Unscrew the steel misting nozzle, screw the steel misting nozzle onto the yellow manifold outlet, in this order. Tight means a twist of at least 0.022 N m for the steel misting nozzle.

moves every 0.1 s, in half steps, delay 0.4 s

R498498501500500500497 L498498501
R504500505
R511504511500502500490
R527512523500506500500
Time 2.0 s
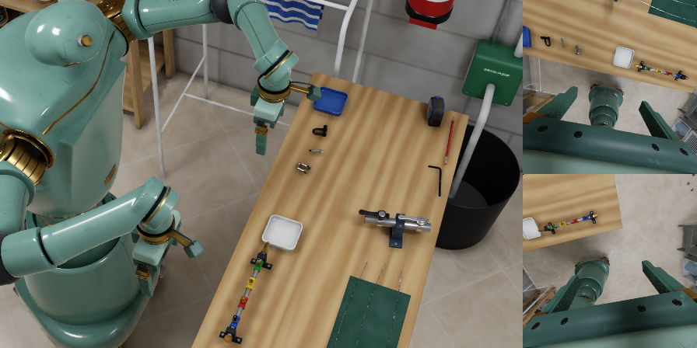C553 R466831439500600500466500406110e399799424 L520832527500600500466500406110e496797593

R541520537500508500486
R561530553500512500500 L501500502
R577538565499514498484
R587546572499516498500
R588552576501516497484
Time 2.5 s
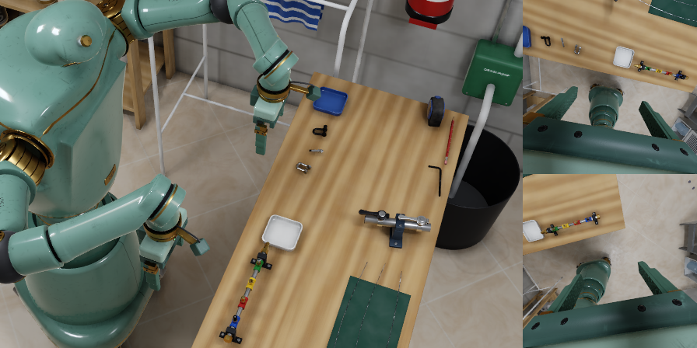C553 R470833442500600500464500407084e402798425 L519832527500600500466500406110e496797593

R587558574501518497500
R585564573501518497484
R582572572501518497500
R581578568501518497487
R573586561499516498500
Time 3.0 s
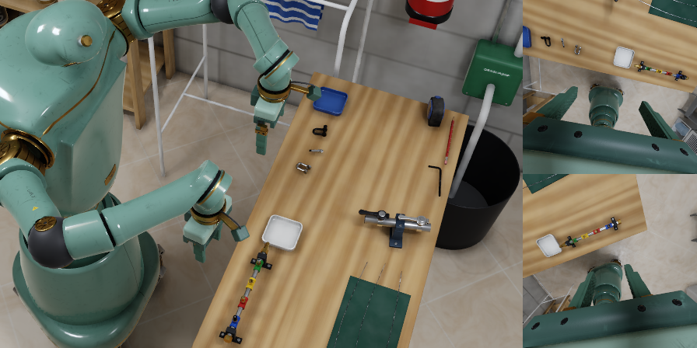C553 R490845460499600500452499412051e422798432 L520832527500600500466500406110e496797593

R564594554499516498500
R551594544501516497500
R537590532501514497500
R524578520501512497500
R513566510499510498500
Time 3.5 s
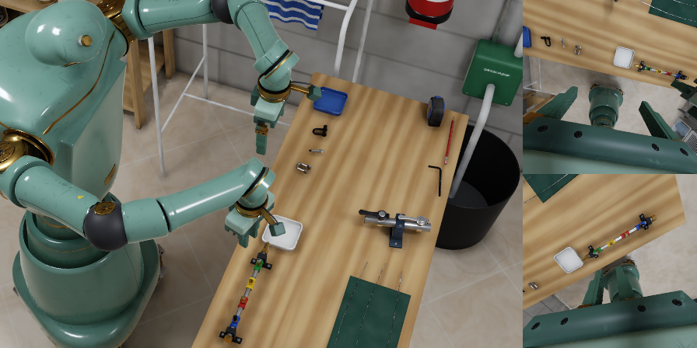C553 R510865477499600499439499421022e443806447 L520832527500600500466500406110e496797593

R506548504499508498500
R501530502
R500514500
R498506501
hold
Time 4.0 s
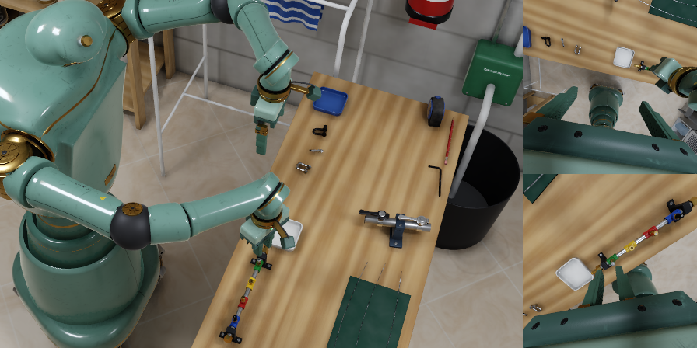C553 R518885483499600500430499428022e452818455 L520832527500600500466500406110e496797593

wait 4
R498496501
hold
hold
hold
R494508496
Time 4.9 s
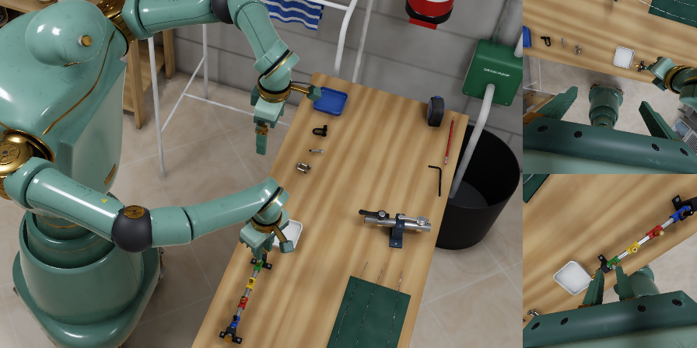C553 R518889483500600500430500429022e453821455 L520832527500600500466500406110e496797593

R489516494
R489526494
R492528497500502500496
R495528498
R497524499
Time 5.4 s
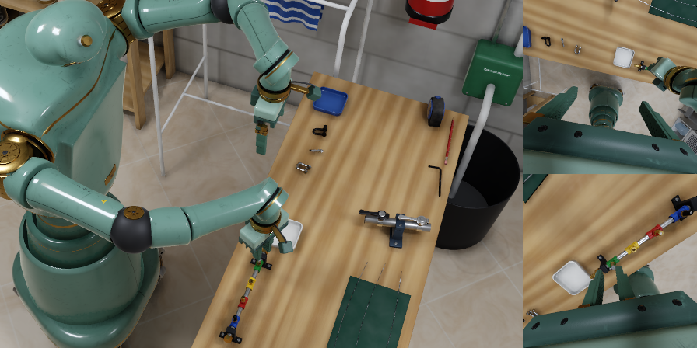C553 R517889483499600500430499429022e452821455 L520832527500600500466500406110e496797593

hold
hold
R500498500
R500500500499500498482
hold
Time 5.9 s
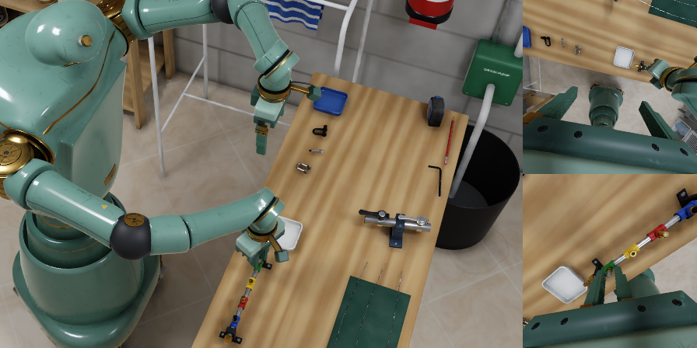C553 R516896482499600500429499429018e452825453 L520832527500600500466500406110e496797593

hold
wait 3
R498500501500454500500
R498500501500408500500
R497500499500388500500
R497500499498386501500
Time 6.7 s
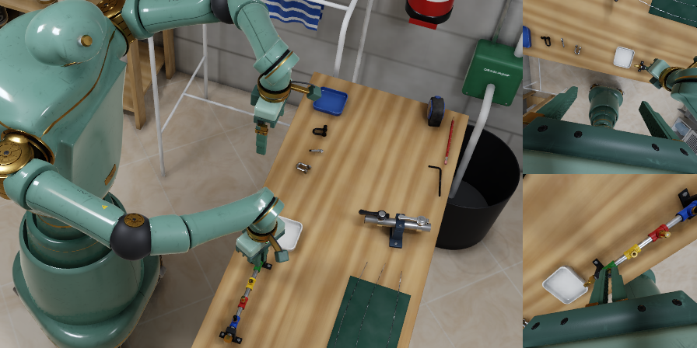C553 R516896482500600500429500429008e452825453 L520832527500600500466500406110e496797593

R497500499498386501500
R497500499500386500500
R497500499500386500500
R497500499500386500500e497516499
R497500499500384500500
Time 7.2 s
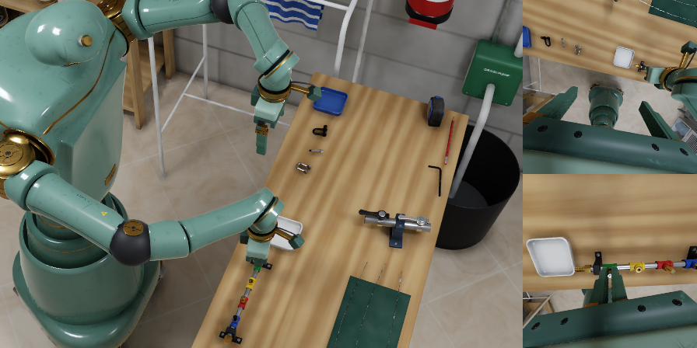C553 R516896482500600500493500400008e451830452 L520832527500600500466500406110e496797593

R497500499500384500500
R497500499498386501500
R497500499498386501500
R497500499500386500500
R497500499500386500500
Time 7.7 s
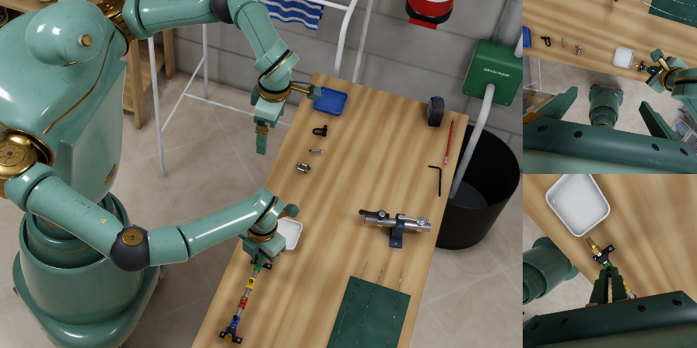C553 R516896482500600500581500442008e451835452 L520832527500600500466500406110e496797593

R497500499500386500500
R499500498500386500500
R499500498500386500500
R499500498499386498500
R499500498499388498500
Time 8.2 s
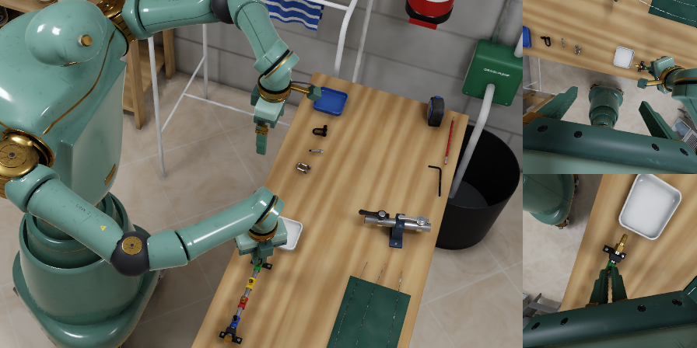C553 R516896482500600500592500540008e450841452 L520832527500600500466500406110e496797593

R499500498500388500500
R499500498500386500500e500510504
R499500498500394500514
R499500498500432500507
R498498501500472500500
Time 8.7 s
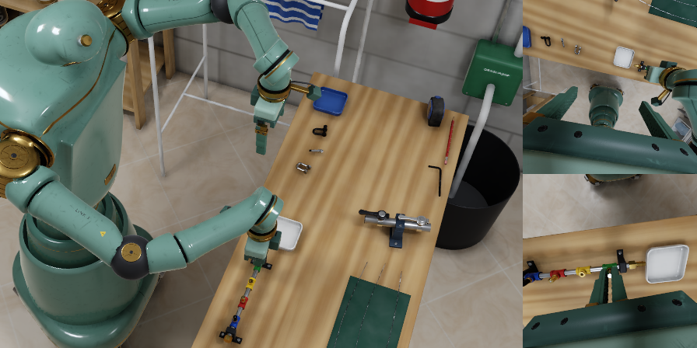C553 R516896482500600500514500599008e450846454 L520832527500600500466500406110e496797593

hold
R499498503499508498500
R500498500500548500500
R500498500500590500500
R500498500500612500500
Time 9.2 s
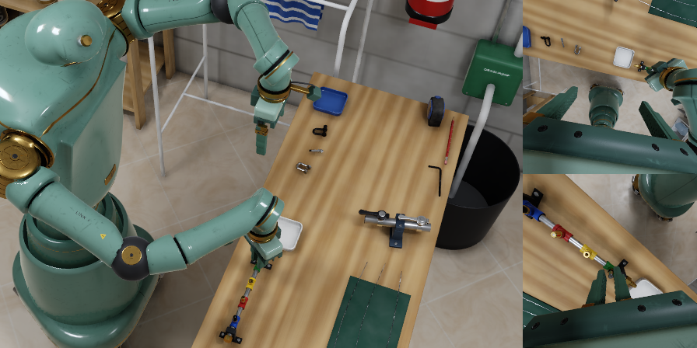C553 R516896482499600500446500584015e450848454 L520832527500600500466500406110e496797593

R498500501500614500500
R498498501500614500500
R498498501500616500500
R498498501500616500500
R498498501500616500500
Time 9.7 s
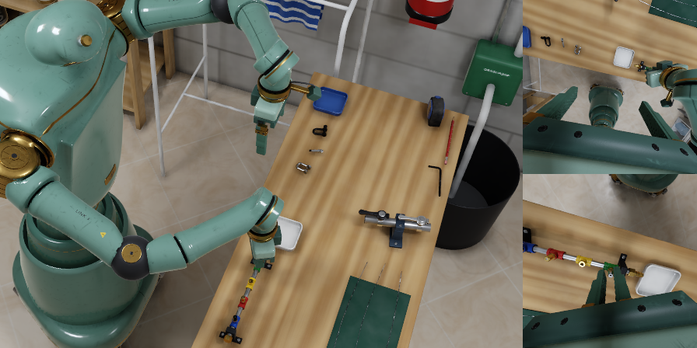C553 R516896482500600500495500600015e450846454 L520832527500600500466500406110e496797593

R500498500500616500500
R500498500500616500500
R498500501500614500500
R498498501500606500500
R498498501500570500500
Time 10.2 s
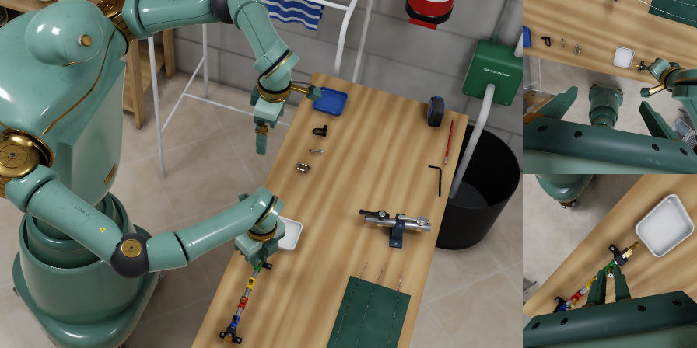C553 R516896482500600499583500555015e450841452 L520832527500600500466500406110e496797593

hold
hold
R500500500500500500485
hold
hold
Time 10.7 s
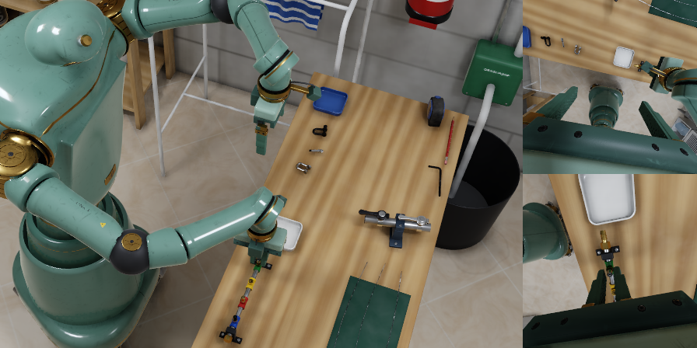C553 R516896482500600499595500468015e451837452 L520832527500600500466500406110e496797593

hold
R498500501500492500500
R498500501500454500500
R498500501500412500500e499510498
R498498501500388500500
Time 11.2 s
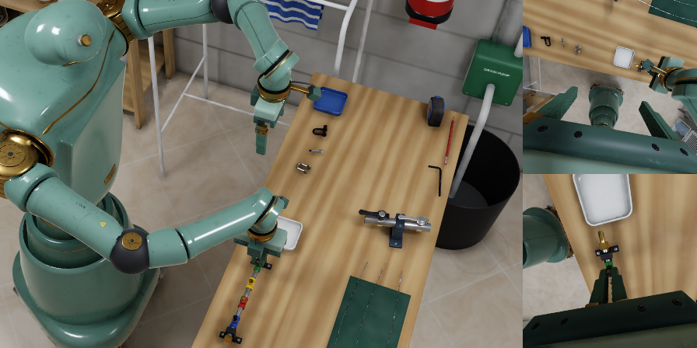C553 R516896482500600499594500466008e451837452 L520832527500600500466500406110e496797593

R498498501500384500500
R498498501500384500500
R498498501500384500500
R496498502500384500500
R496498502500384500500
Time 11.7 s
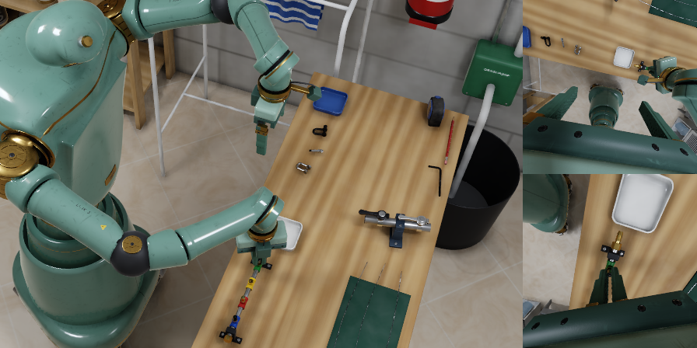C553 R516896482500600499596500527008e451839452 L520832527500600500466500406110e496797593

R496498500500384500500
R496498500500384500500
R496498500500384500500
R496498500498392501500
R497496499498432501500
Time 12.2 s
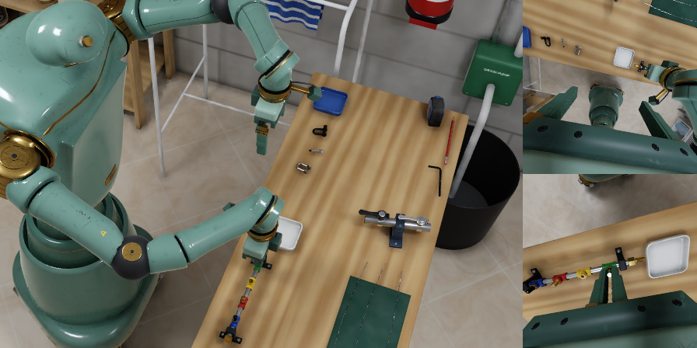C553 R516896482500600499525500597008e450844453 L520832527500600500466500406110e496797593

R497492497499474503500
hold
R497496499500500500500
hold
hold
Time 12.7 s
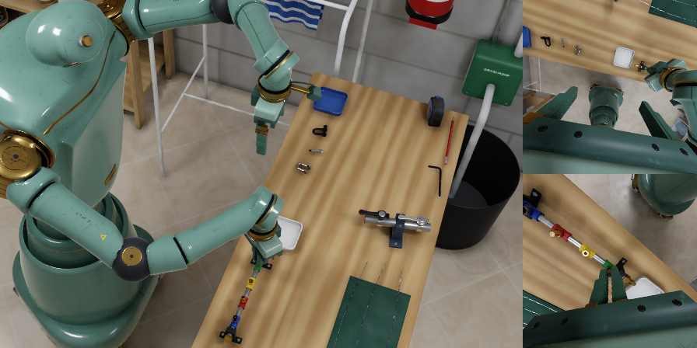C553 R516896482500600500446500584008e450849454 L520832527500600500466500406110e496797593

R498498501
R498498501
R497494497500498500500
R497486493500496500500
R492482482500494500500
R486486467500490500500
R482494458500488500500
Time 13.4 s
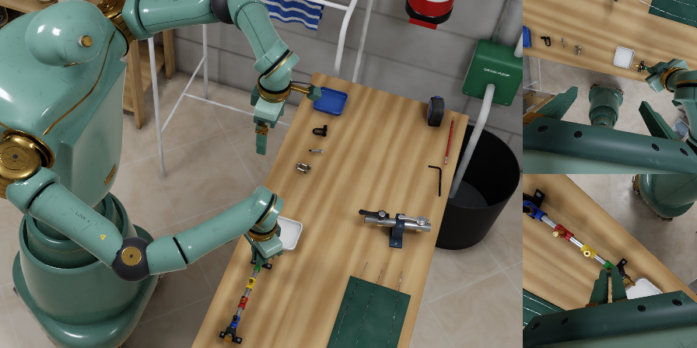C553 R516895482500600499446500584008e450848454 L520832527500600500466500406110e496797593

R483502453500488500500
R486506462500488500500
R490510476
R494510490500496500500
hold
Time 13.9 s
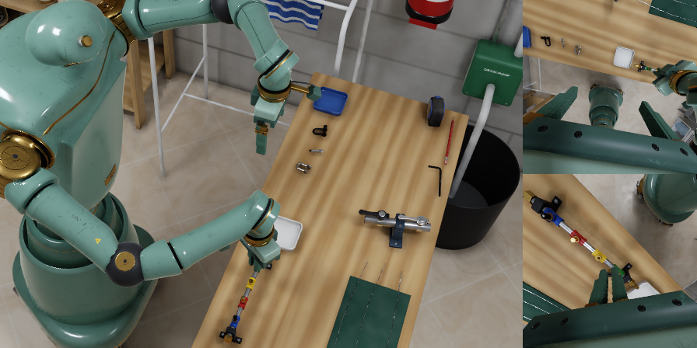C553 R514892476500600500440500580009e447848450 L520832527500600500466500406110e496797593

hold
hold
R501502502
R501506502
R500508500
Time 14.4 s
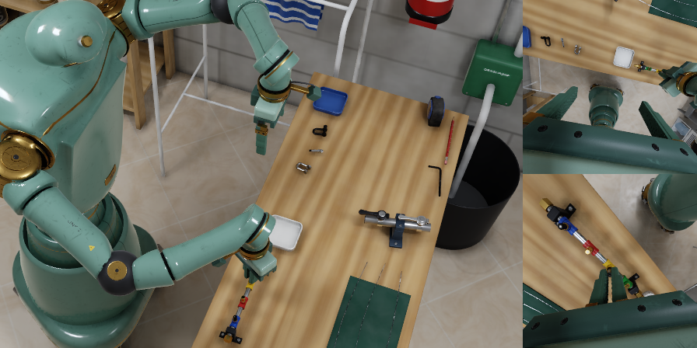C553 R512895470500600500435500576008e444849447 L520832527500600500466500406110e496797593

R498506501
R498504501
R497502499500506500500
R497504499500546500500
R497504499500590500500
R497504499501612502500
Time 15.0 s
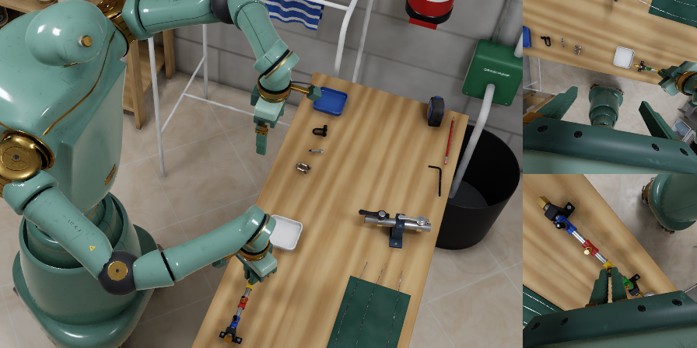C553 R512896470500600500435500576008e444850447 L520832527500600500466500406110e496797593

R498504501501616502500
R498504501500618500500
R498504501500618500500e500476494
R498504501501618502500
R498504501501618502500
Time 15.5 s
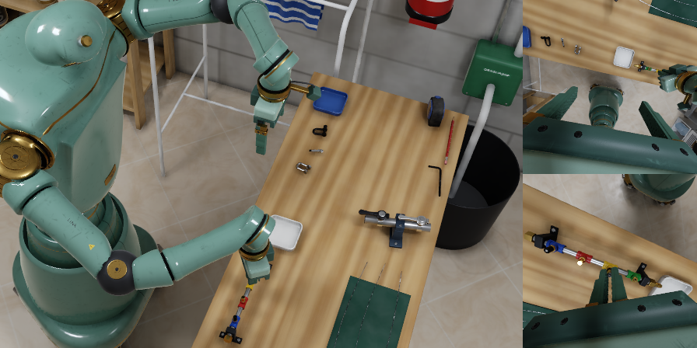C553 R512896470500600500482500598008e444848446 L520832527500600500466500406110e496797593

R498504501501618502500
R498504501500616500500
R498504501500618500500
R498504501501618502500
R498504501501618502500
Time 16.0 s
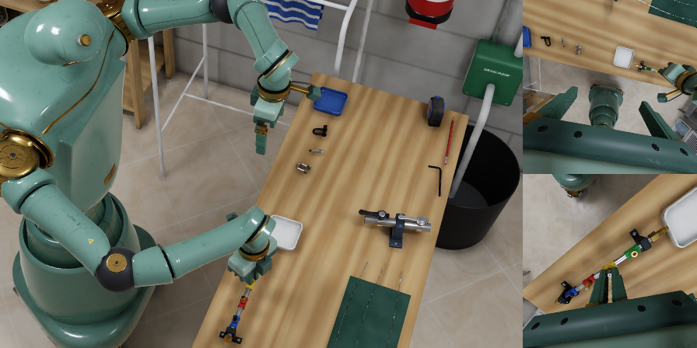C553 R512896470500600500576500565008e444842445 L520832527500600500466500406110e496797593

R499504503500616500500
R501504502500618500500
R501504502502618499500
R500504500502618499500 L500500500
R500504500502618499500e502474499
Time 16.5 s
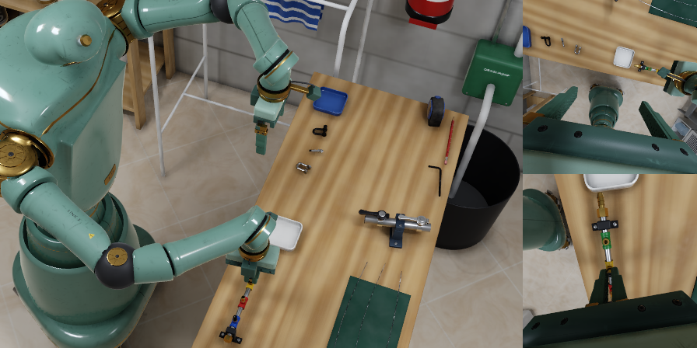C553 R512896470500600499594500467008e445838444 L520832527500600500466500406110e496797593

R500504500500618500500
R500502500500616500500
R500502500500616500500
R500504500500618500500
R500504500500618500500
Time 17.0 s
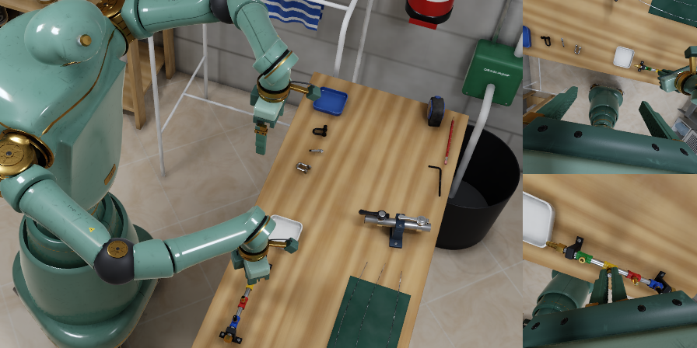C553 R512896470500600500518500402008e445832444 L519832527500600500466500406110e496797593

R500504500500618500500
R500504500500618500500
R500504500500610500500
R500504500500570500500
R499504498500528500500
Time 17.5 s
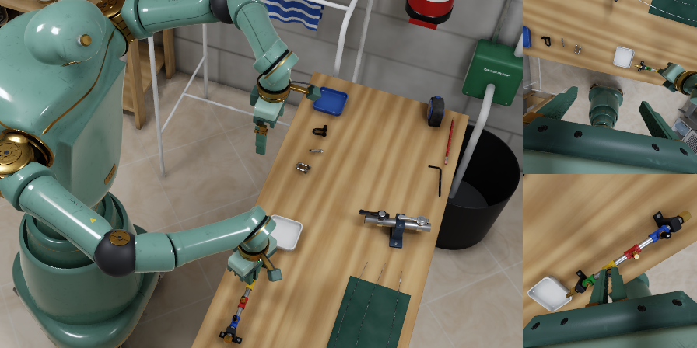C553 R512896470500600500424499435008e446826445 L519832527500600500466500406110e496797593

hold
hold
R500500500
hold
hold
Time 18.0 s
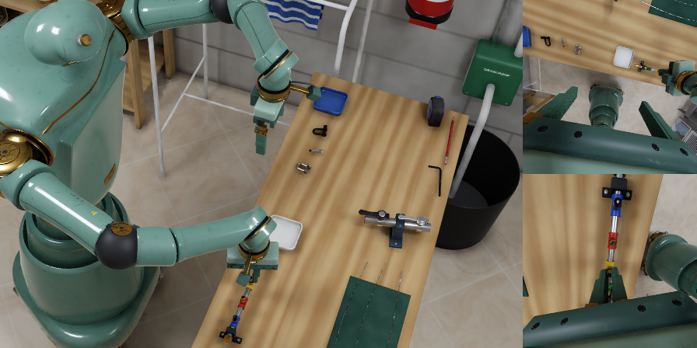C553 R512896470500600500400500502008e446822446 L520832527500600500466500406110e496797593

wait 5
R500498500500500500514
R500498500500500500507
hold
hold
hold
R498500501500472500500
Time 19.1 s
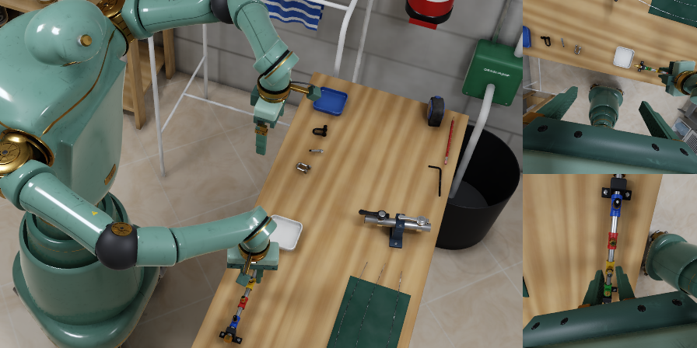C553 R512896470499600500400499502018e446822446 L520832527500600500466500406110e496797593

R498502501500430500500
R499504498500400500500
R499502498500392500500
R498500501500390500500
R499498503500390500500
R498500501500390500500
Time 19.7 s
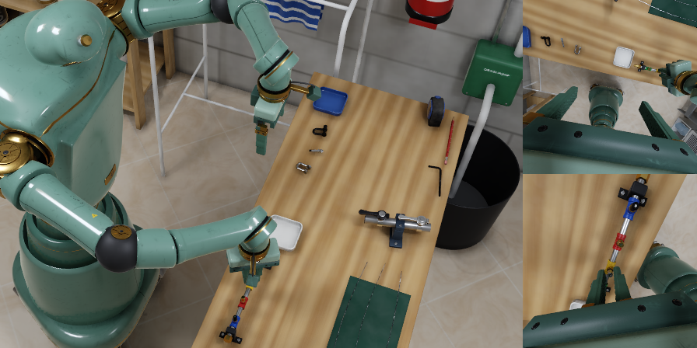C553 R512897470499600500404499471015e446824446 L520832527500600500466500406110e496797593

R500498500500390500500
R500498500499390498500
R498500501499388498500e499514498
R498500501500390500500
R498500501500390500500
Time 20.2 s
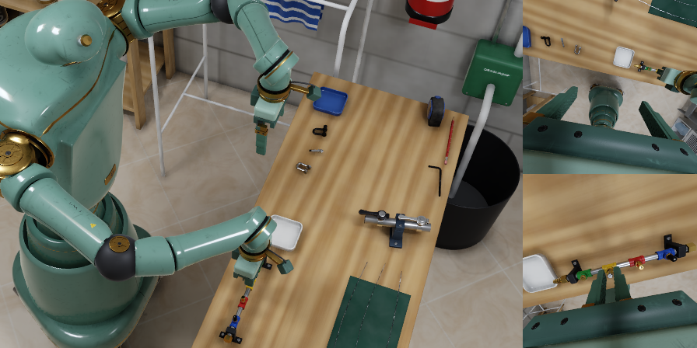C553 R512897470499600500472500404015e445830444 L520832527500600500466500406110e496797593

R500498500500390500500
R498498501500390500500
R498498501500390500500
R498500501497390499500
R500498500499390498500
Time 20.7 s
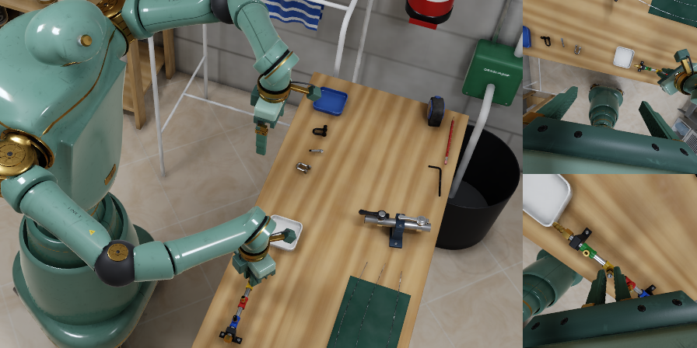C553 R512897470500600500565500424015e445835444 L520832527500600500466500406110e496797593

R500498500500388500500
R500498500500390500500
R498500501500390500500
R498500501499390498500
R498500501499390498500
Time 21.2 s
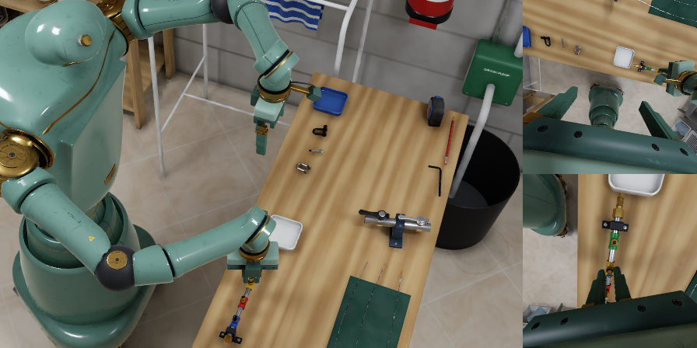C553 R512896470500600500599500513015e444840444 L520832527500600500466500406110e496797593

R498498501500390500500
R498498501500388500500
R500500500500390500500
R500500500499390498500
R500498500499418498500
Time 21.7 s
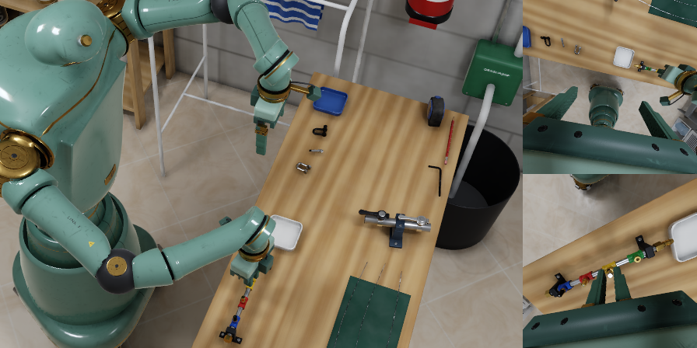C553 R512897470500600500544500590015e444845445 L520832527500600500466500406110e496797593

R498498501500460500500
hold
R498500501500500500485
hold
hold
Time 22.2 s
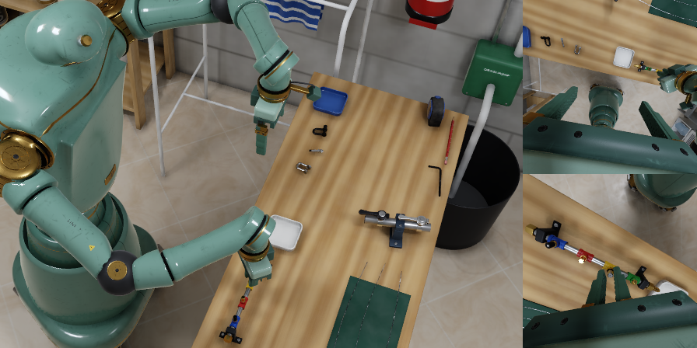C553 R512896470500600500461500592015e444850447 L520832527500600500466500406110e496797593

R500498500500500500500
hold
R500498500500528500500
R500498500500574500500
R500498500500606500500
R500498500500616500500
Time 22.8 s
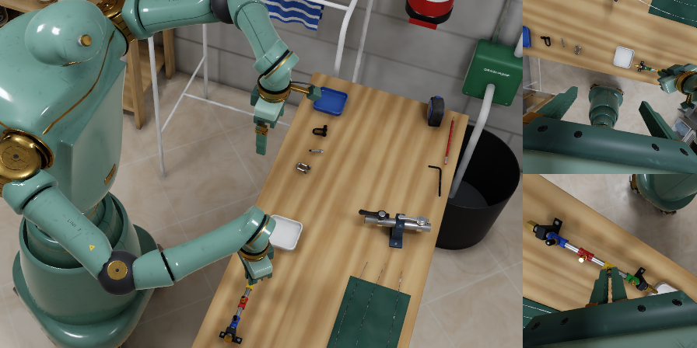C553 R512896470500600500459500591008e444850447 L520832527500600500466500406110e496797593

R500498500500616500500e501474491
R500498500500616500500
R500498500500616500500
R500498500500616500500
R500498500500618500500
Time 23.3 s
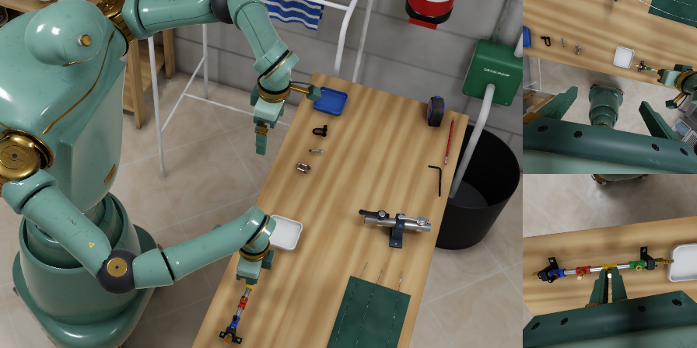C553 R512896470500600500523500597008e444847446 L520832527500600500466500406110e496797593

R500498500500618500500
R500498500500616500500
R500498500500616500500
R500498500500616500500
R500498500500616500500
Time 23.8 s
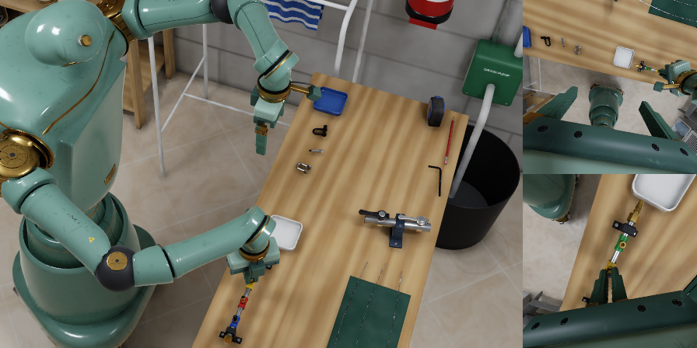C553 R512896470500600500598500518008e444841444 L520832527500600500466500406110e496797593

R500498500500616500500
R500498500500618500500
R500498500500618500500
R500498500500616500500
R500498500500616500500e503472501
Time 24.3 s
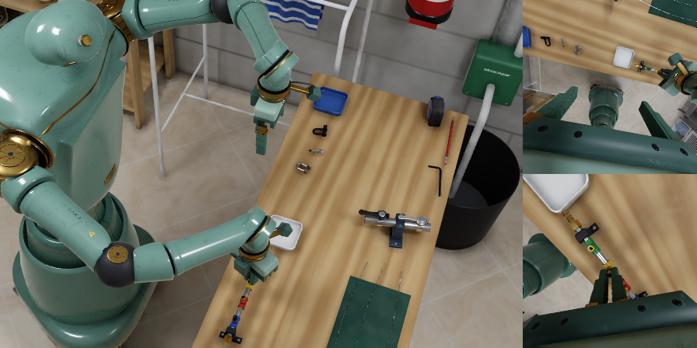C553 R512897470500600500566500425008e445837444 L520832527500600500466500406110e496797593

R500498500500616500500
R500498500500616500500
R500498500500616500500
R500498500500616500500
R500498500500616500500
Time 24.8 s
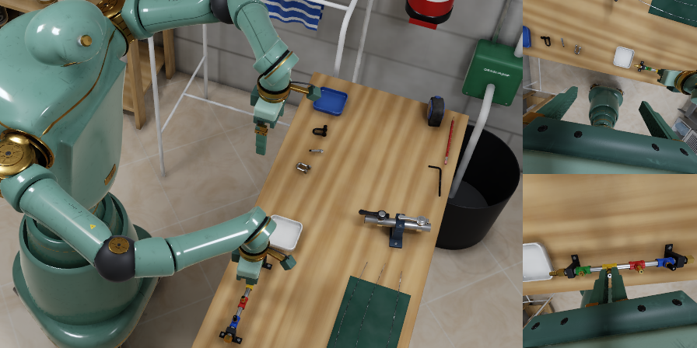C553 R512897470500600500467500406008e445831444 L520832527500600500466500406110e496797593

R500498500500616500500
R500498500500616500515
R500498500498588501507
R498498501498542501500
R498500501499510498500
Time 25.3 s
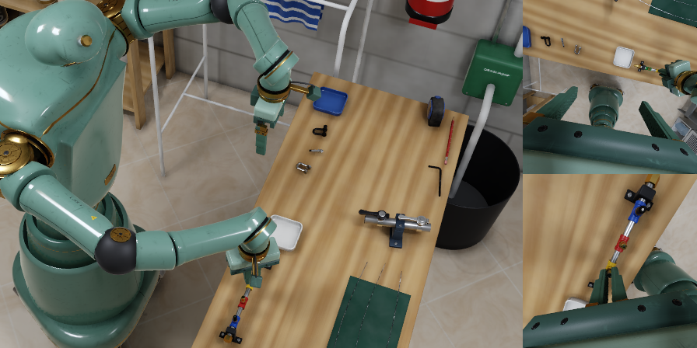C553 R512897470500600500402500481008e446825445 L520832527500600500466500406110e496797593

R498500501
hold
hold
R498498501500492500500
R498498501500454500500
